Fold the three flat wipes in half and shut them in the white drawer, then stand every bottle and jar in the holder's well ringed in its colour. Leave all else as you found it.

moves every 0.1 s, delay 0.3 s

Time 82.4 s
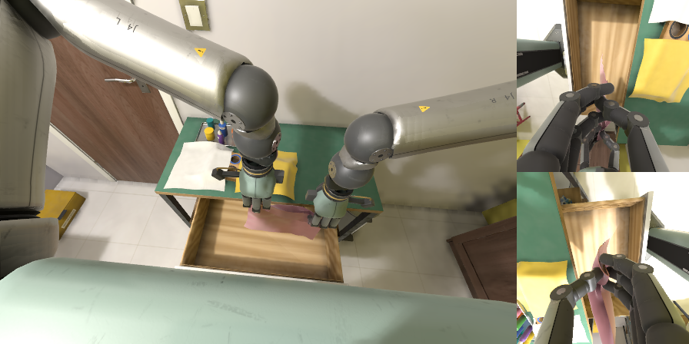C556 R541632305500600500491500400001t500492644i523505645m500510647r477505645e608530302 L498615309501600500510500600000t500497640i523506641m500484649r477507641e432515323 E505556

hold
hold
hold
hold
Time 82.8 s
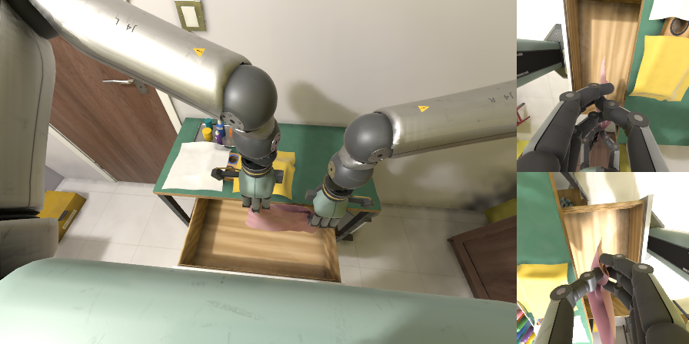C556 R540632305500600500491500400001t500492644i523505645m500510647r477505645e606530302 L497615309500600500510500600000t500497640i523506641m500484649r477507641e429515323 E505556

hold
hold
hold
hold
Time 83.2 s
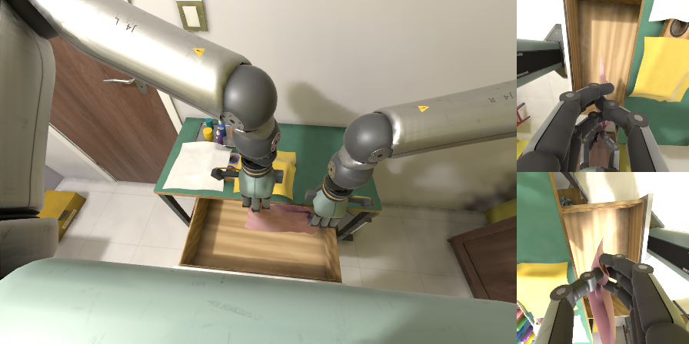C556 R540632305500600500491500400001t500492644i523505645m500510647r477505645e606530302 L497615309500600500510500600000t500497640i523506641m500484649r477507641e429515323 E505556

hold
hold
hold
hold
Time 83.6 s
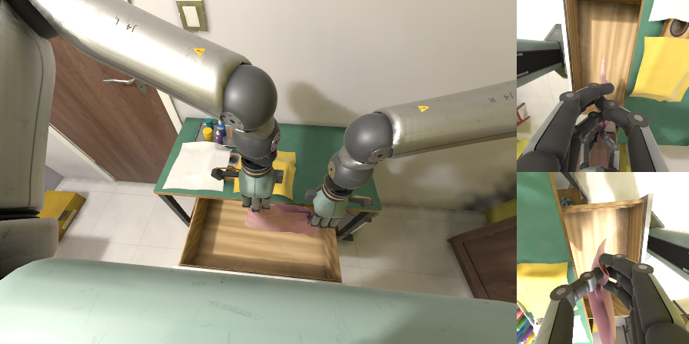C556 R540632305500600500491500400001t500492644i523505645m500510647r477505645e606530302 L497615309500600500510500600000t500497640i523506641m500484649r477507641e430515323 E505556

hold
hold
hold
hold
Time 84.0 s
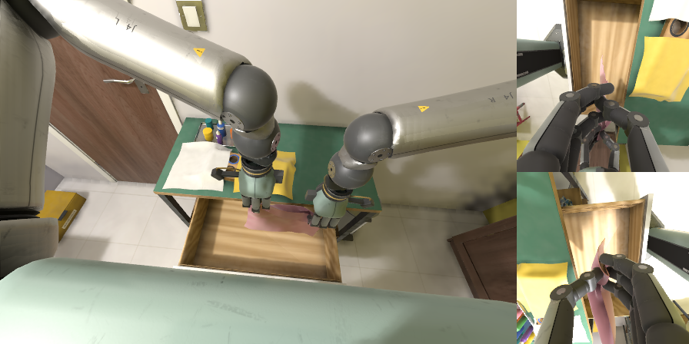C556 R540632305500600500491500400001t500492644i523505645m500510647r477505645e606530302 L497615309500600500510500600000t500497640i523506641m500484649r477507641e429515323 E505556

hold
hold
hold
hold
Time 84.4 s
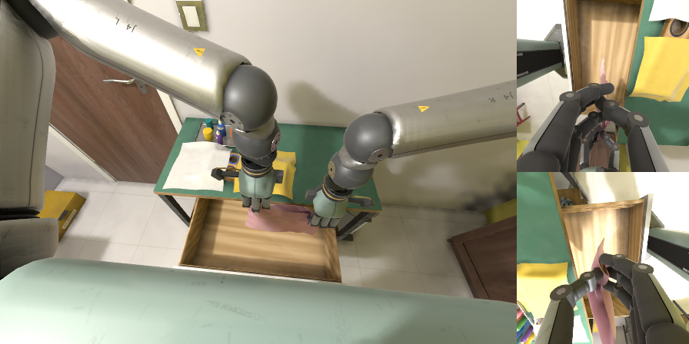C556 R540632305500600500491500400001t500492644i523505645m500510647r477505645e606530302 L497615309500600500510500600000t500497640i523506641m500484649r477507641e429515323 E505556

R499504494 L498506494
R498510489 L498513489
R497514486 L497517486
R497516484 L497519485
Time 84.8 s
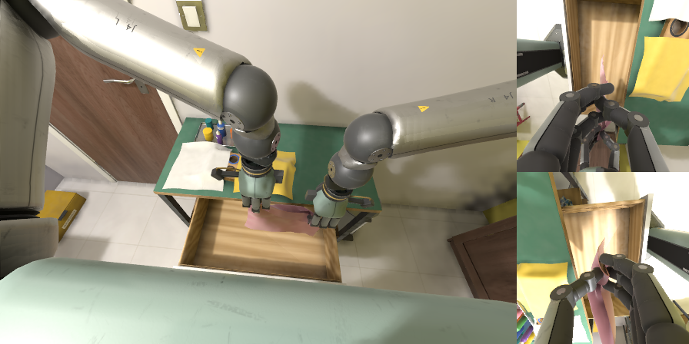C556 R540633304500600500491500400001t500492644i523505645m500510647r477505645e606531302 L497616308500600500510500600000t500497640i523506641m500484649r477507641e430516324 E505556

R497517482 L496522483
R496518481 L496524481500499500500
R496520480 L496525480
R496521479 L496526480
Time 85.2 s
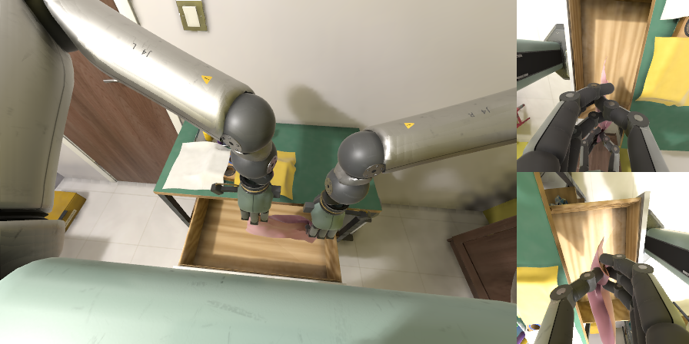C556 R539639299500600500491500400001t500492644i523505645m500510647r477505645e604535304 L496623303500600500510500600000t500497640i523506641m500484649r477507641e432520326 E505556

R497520480 L496526481e514518505
R497520480 L496526481
R497519482 L497524482t500486491
R497519484e491517506 L497522484
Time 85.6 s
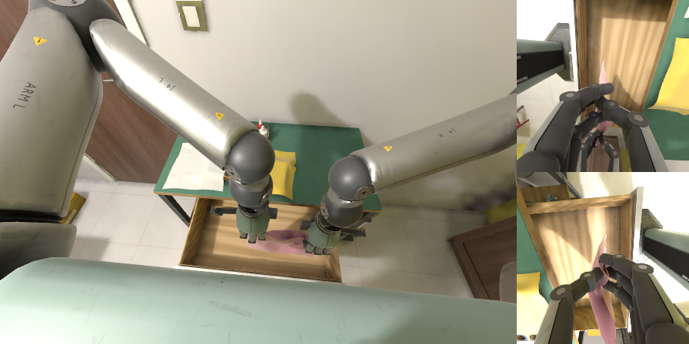C556 R538649290500600500491500400001t500492644i523505645m500510647r477505645e599546309 L495636294500600500509500600000t500497640i523506641m500484649r477507641e440530329 E505556

R498517487 L497519486
R498515488 L497518488
R498514490 L498516490
R499513491 L499513492500499500500
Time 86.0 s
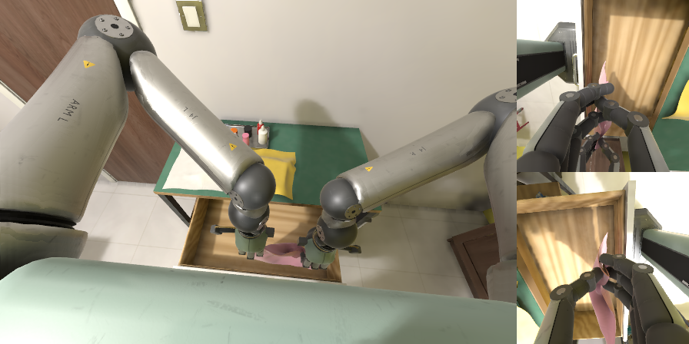C556 R537658283500600500491500400001t500492644i523505645m500510647r477505645e595554311 L494646287500600500510500600000t500497640i523506641m500484649r477507641e446539330 E505556

R499511492 L499511493
R499511493 L499511493
R499511494 L499511493
R499510495 L499510494
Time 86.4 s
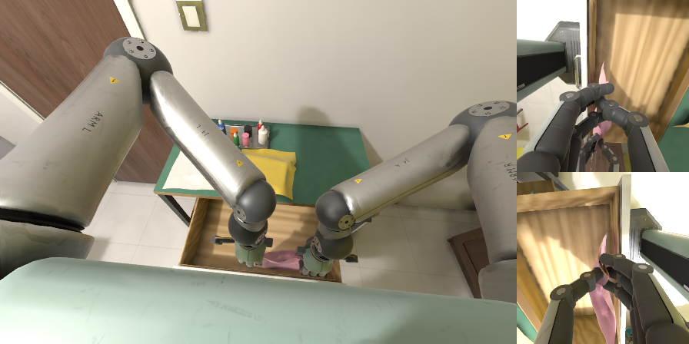C556 R536663280500600500491500400001t500492644i523505645m500510647r477505645e594559312 L493652284500600500509500600000t500497640i523506641m500484649r477507641e448544330 E505556

R499509496 L499509496
R499508497e504513495 L499508497
R499507499e507514493 L500507500
R500507502e508512492 L500507502
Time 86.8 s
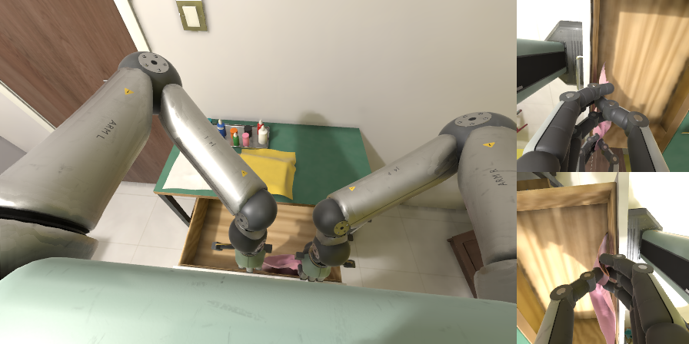C556 R536669278500600500491500400001t500492644i523505645m500510647r477505645e593565311 L493657282500600500509500600000t500497640i523506641m500484649r477507641e451550330 E505556

R500506505 L500506505
R500506507 L500506508
R500506510 L500506510
R500506511 L500506510
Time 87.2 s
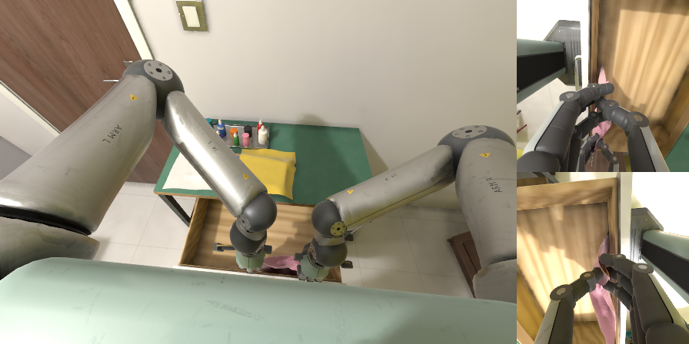C556 R536672278500600500491500400001t500492644i523505645m500510647r477505645e595569309 L493660283500600500509500600000t500497640i523506641m500484649r477507641e450552330 E505556

R501506511 L501506511e494498501
R501506511501500500500 L501506510e495498501
R500507510 L501507510e493503501
R500509511 L501509510e493507500
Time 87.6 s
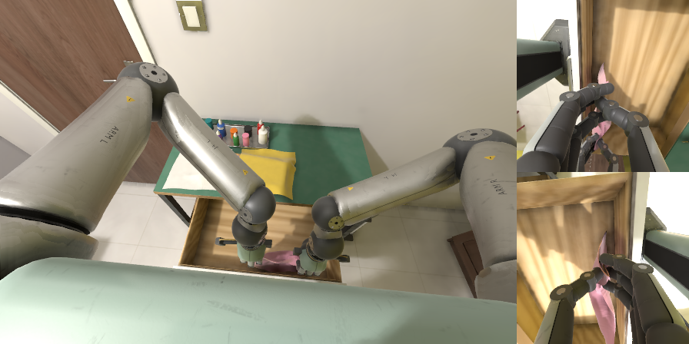C556 R537675283500600500491500400001t500492644i523505645m500510647r477505645e597570308 L494663287500600500509500600000t500497640i523506641m500484649r477507641e448553331 E505556

R501510512501500500500 L501510512501500500500e496505500
R501511512 L501511513502500500500
R501512513502500500500 L501512514502500499500
R501513514503500500500 L501513514502500499500
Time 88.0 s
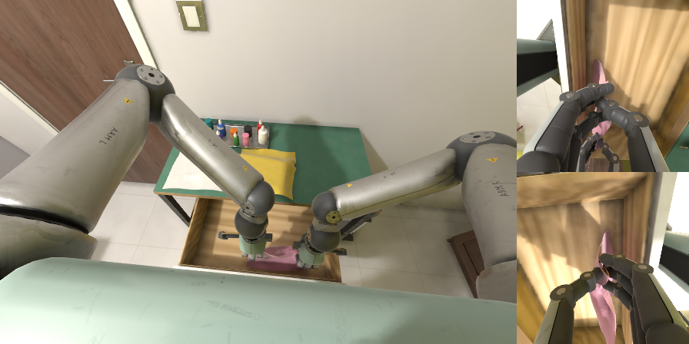C556 R537679289500600501491501400001t500492644i523505645m500510647r477505645e599571306 L494668293500600500509500600000t500497640i523506641m500484649r477507641e446555331 E505556

R501513515 L500514514502500500500
R501514515502500500500 L501514515502500500500
R501514515503500499500 L502514516503500499500
R501514514503500499500 L501514515503500499500
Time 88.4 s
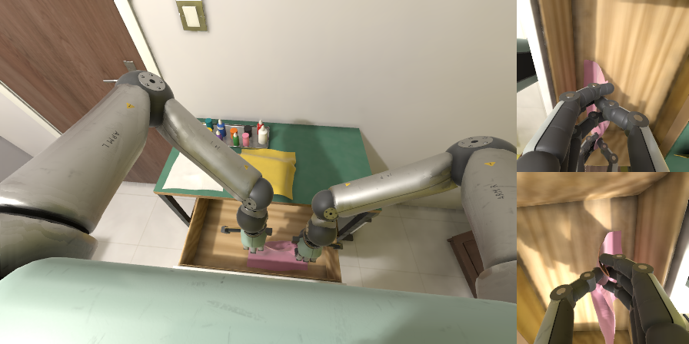C556 R538684294500600503491503400001t500492644i523505645m500510647r477505645e599573306 L495673299500600503509497600000t500497640i523506641m500484649r477507641e444557331 E505556

R501514515503500500500 L501514514503500500500
R501514515503500500500 L501514515503500500500e497511499
R501513514503500500500e500509496 L501513514503500499500e492517498
R500512513503500500500e503513493 L501512513503500499500e493515498
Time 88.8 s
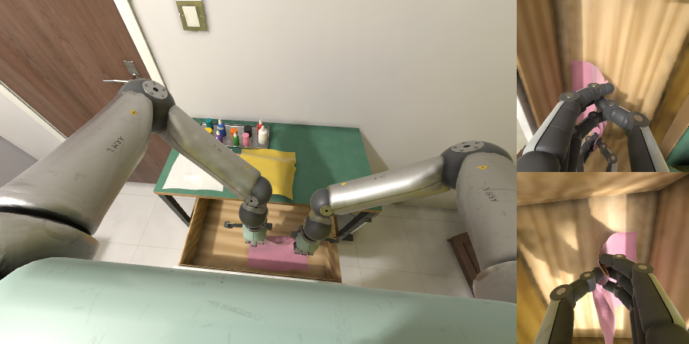C556 R538690301501600506491506401001t500492644i523505645m500510647r477505645e598576305 L495679306501600506509494599000t500497640i523506641m500484649r477507641e444560330 E505556

R501511512503500500500e502512494 L501511512503500500500e497511497
R501510511503500500500 L501511511503500500500e495512498
R501510510 L501510510e493514497
R500509509502500500500 L500508509502500499500e493512497
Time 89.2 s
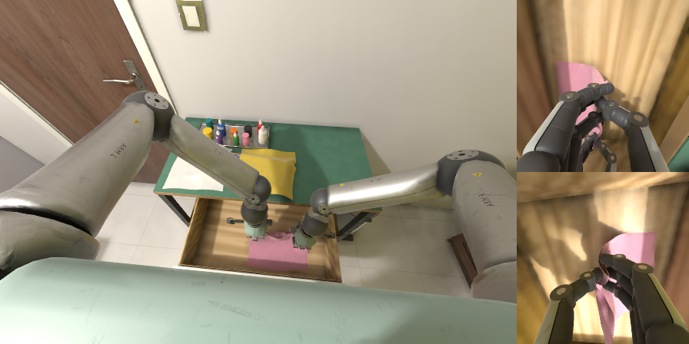C556 R539697309501599511491511401001t500492644i523505645m500510647r477505645e599581303 L496686313501599511509489599000t500497640i523506641m500484649r477507641e442567329 E505556

R500506507 L500506507e496507498
R500504504501500500500 L500505505501500500500
R500502502 L500502502
L500500500
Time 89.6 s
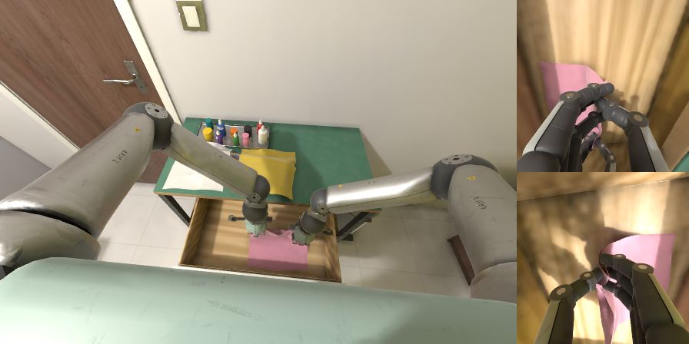C556 R540701313501599513491513401001t500492644i523505645m500510647r477505645e598583302 L497690317502599513509487599000t500497640i523506641m500484649r477507641e439572328 E505556

hold
hold
R500502499 L499503499
R500506499 L499507499
R499508499 L500509499
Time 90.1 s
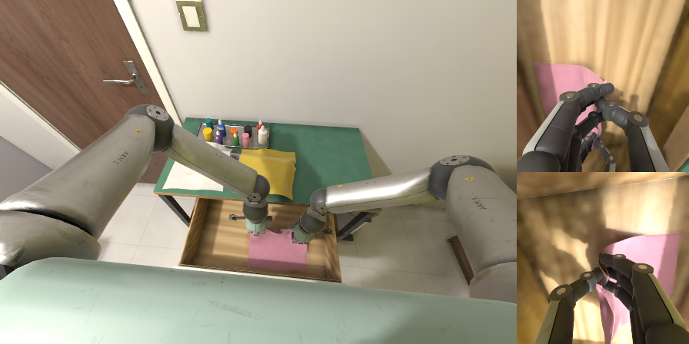C556 R540702314501599514491514401001t500492644i523505645m500510647r477505645e598583302 L497691318501599514509486599000t500497640i523506641m500484649r477507641e440573328 E505556

R499508499 L500510499
R500507499 L499510500
R500506499 L499509499e496512496
R499505499 L500508498e494513496
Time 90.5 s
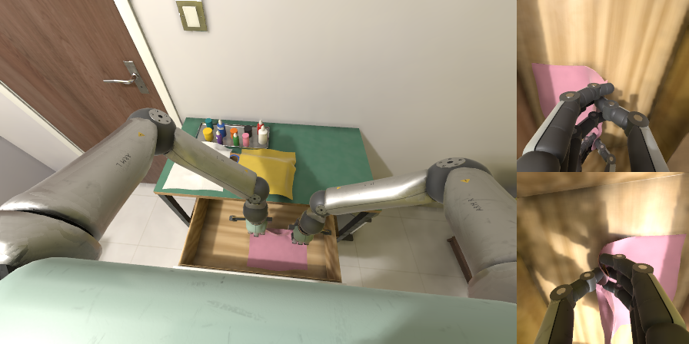C556 R539705314501599514491514401001t500492644i523505645m500510647r477505645e597585302 L497695318501599514509486599000t500497640i523506641m500484649r477507641e440575327 E505556

R499504499 L499507497e495512496
R499502498499500500500 L499506495499500500500e497509497
R499501497 L499505493
R499501497498500500500 L499504492499500500500
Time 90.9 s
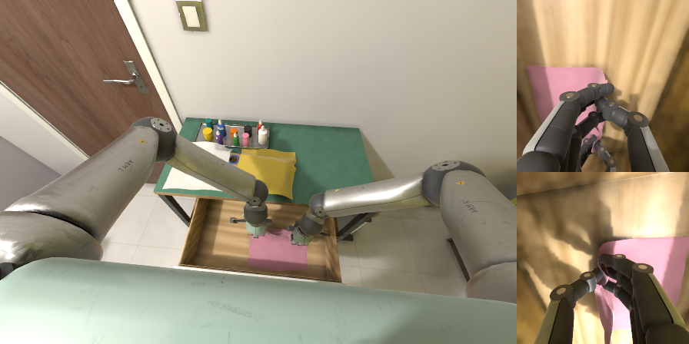C556 R540708313501599514491514401001t500492644i523505645m500510647r477505645e596586302 L497698318501599513509486599000t500497640i523506641m500484649r477507641e439579326 E505556

R500502496498500500500 L499504490498500500500
R499501496498500500500 L499505489497500500500
R499501496498500500500 L499505489497500500500
R499501496498500500500 L499504489498500500500
